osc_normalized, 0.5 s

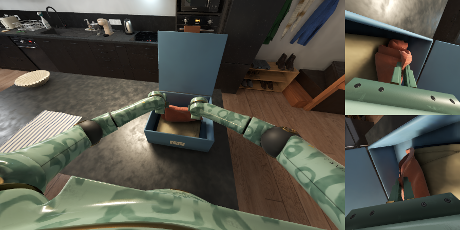R 594 -42 183, 63 0 -77, -77 0 -63, 8. L 598 155 185, 63 0 -77, 77 0 63, 8. Base. Head 10 50. Camera 91 13 714, 63 11 -77, 17 -99 0

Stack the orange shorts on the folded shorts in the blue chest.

[-0.159, 0.002, -0.116, -0.004, 0.143, -0.002, 0.90, -0.162, 0.002, -0.118, 0.005, 0.141, -0.002, 0.88, 0.000, 0.000, 0.000, 0.000, 0.000]
